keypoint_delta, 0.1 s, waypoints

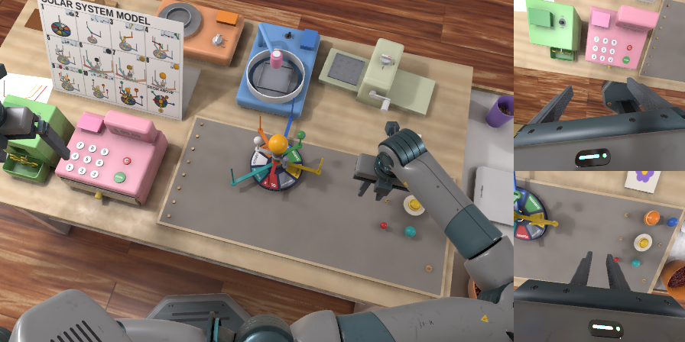R 276 1043 358, 0 100 1, 97 0 -26, 34. L -494 873 390, 0 100 0, 100 0 4, 128. Base. Camera 1177, -1 93 37, 100 1 0

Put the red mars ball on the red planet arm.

R556551449499499495500499499 L500500500500500500500500500 B499500500
